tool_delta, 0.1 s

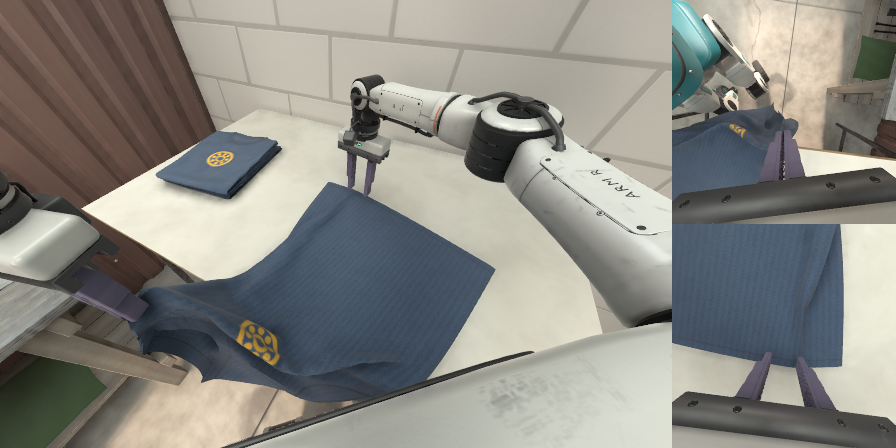R 70 435 528, 0 100 -1, -80 0 61, 46. L -271 293 111, 0 100 -1, -98 0 19, 3. Base. Head -14 49. Camera 478, 0 75 66, 100 0 0

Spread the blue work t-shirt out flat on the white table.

R499502520499499500500 L500500500500500500498 B500500500
